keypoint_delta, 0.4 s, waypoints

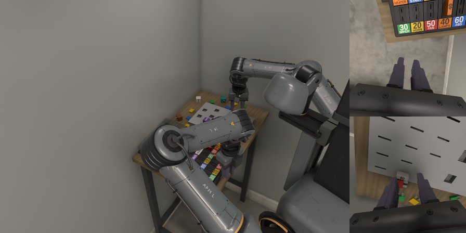R 273 884 1102, 3 100 7, -99 2 11, 40. L 150 825 640, 0 100 0, 79 0 61, 19. Base. Camera 948, -4 64 77, 100 7 0

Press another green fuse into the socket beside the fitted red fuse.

R544510567500500490508498523 L500500500 B500500500
